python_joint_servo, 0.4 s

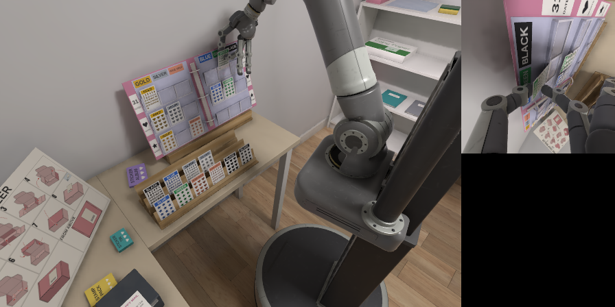R joints 4 27 -38 91 36 74 102, 679 -225 1108, 51 27 -82, -86 15 -49, 12, tips 0 -19 176, 30 123 159, 0 16 178, -30 120 161. Torso joints 730. Base. Camera 8 639 1558, 44 -58 -68, -81 -59 -3
arm.servo_j([0.071, 0.477, -0.659, 1.582, 0.621, 1.288, 1.779])
arm.gripper.move(0.012)
arm.move_thumb(0.000, -0.019, 0.176)
arm.move_index(0.030, 0.123, 0.159)
arm.move_middle(0.000, 0.016, 0.178)
arm.move_ring(-0.030, 0.120, 0.161)
torso.move(0.730)
base.move(0.000, 0.000, 0.000)

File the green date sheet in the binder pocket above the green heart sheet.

arm.servo_j([0.052, 0.448, -0.686, 1.543, 0.510, 1.376, 1.848])
arm.move_thumb(0.000, -0.018, 0.176)
arm.move_index(0.030, 0.125, 0.157)
arm.move_middle(0.000, 0.017, 0.178)
arm.move_ring(-0.030, 0.122, 0.159)
